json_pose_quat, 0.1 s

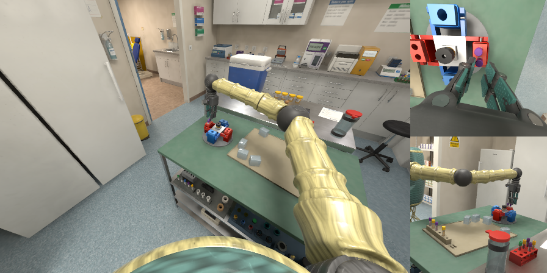R 944 -228 147, -1 -2 -100, 87 48 -1, 24. Base. Head -12 40. Camera 134 -18 647, 75 -15 -64, -20 -98 0
{"arm": {"position": [0.944, -0.228, 0.147], "rotation": [0.003, 0.508, 0.861, -0.010], "gripper": 0.024}, "base": [0.000, 0.000, 0.000], "head": [-0.201, 0.694]}

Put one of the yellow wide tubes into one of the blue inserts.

{"arm": {"position": [0.941, -0.229, 0.156], "rotation": [0.003, 0.508, 0.861, -0.011]}, "head": [-0.199, 0.694]}
